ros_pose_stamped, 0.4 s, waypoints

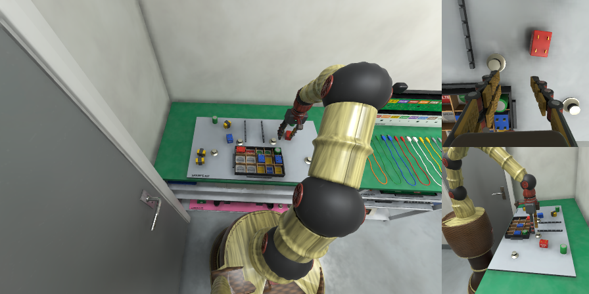R 560 -273 961, 1 1 -100, -21 -98 -1, 52. Base. Camera 45 178 1736, 53 -9 -84, -16 -99 0
pose: {position: {x: 0.5600, y: -0.2731, z: 0.9608}, orientation: {x: -0.995, y: 0.104, z: -0.002, w: 0.005}}
gripper: {position: 0.0517}
base: {forward: 0.0000, left: 0.0000, turn_left: 0.000}

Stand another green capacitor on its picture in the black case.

pose: {position: {x: 0.6695, y: -0.3732, z: 0.9465}, orientation: {x: -0.995, y: 0.104, z: -0.003, w: 0.003}}
base: {forward: 0.0000, left: -0.0001, turn_left: 0.000}
